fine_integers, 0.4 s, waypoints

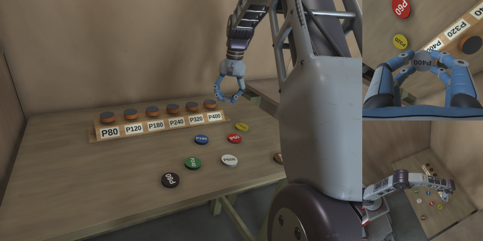R 894 -282 114, 0 0 -100, 62 78 0, 30, tips 20 -23 146, 18 23 145, -18 23 145, -18 -23 145. Camera 223 207 465, 79 -35 -50, -38 -92 6
89410,-28173,11363,-10344,-29609,-23,2993,1979,-2286,14552,1842,2307,14506,-1842,2269,14518,-1842,-2293,14526

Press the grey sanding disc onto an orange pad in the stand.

95706,-24906,10163,-494,-31429,-45,1533,1869,-273,13727,1842,-540,13281,-1842,-640,13240,-1842,645,13254
